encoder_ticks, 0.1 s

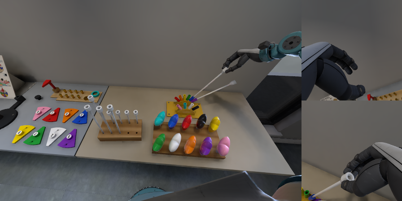R joints 88 83 -82 83 103 -47 21, 525 -499 306, 15 45 -88, 95 -31 1, 11, tips 15 33 124, 24 59 126, 6 60 125. L joints 114 44 -44 90 63 -105 32, 508 300 656, 35 0 -94, -94 0 -35, 36, tips 15 -21 124, 24 -72 125, 7 -72 125. Torso joints 369. Base. Head -13 48. Camera 125 -18 624, 65 -15 -74, -23 -97 0
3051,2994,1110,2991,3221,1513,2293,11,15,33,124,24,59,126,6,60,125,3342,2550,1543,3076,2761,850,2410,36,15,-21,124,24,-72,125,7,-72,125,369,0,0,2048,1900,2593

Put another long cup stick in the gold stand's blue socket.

3044,2994,1107,2997,3217,1524,2298,0,18,47,119,22,50,123,6,54,122,3342,2550,1543,3076,2761,850,2410,35,15,-22,124,24,-72,125,6,-72,125,370,0,0,2048,1900,2593
